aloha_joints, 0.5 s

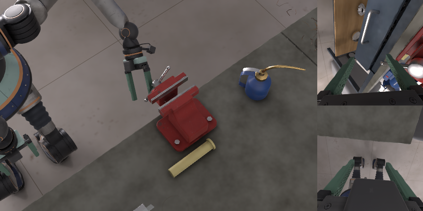R joints 115 9 -90 82 -66 97 -106, 411 10 999, 0 0 -100, 0 -100 0, 80. L joints 107 123 -131 111 124 -29 -118, 345 457 766, 75 -32 -58, 67 39 63, 80. Torso joints 236. Camera 1016 76 2232, -37 25 -90, 60 80 -3
[1.864, 2.142, -2.284, 1.937, 2.164, -0.503, -2.064, 1.00, 2.002, 0.155, -1.575, 1.429, -1.155, 1.689, -1.843, 1.00, 0.236]

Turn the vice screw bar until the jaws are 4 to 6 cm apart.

[1.677, 2.191, -1.837, 2.064, 2.129, -0.712, -1.804, 1.00, 2.003, 0.157, -1.575, 1.431, -1.155, 1.688, -1.842, 1.00, 0.236]
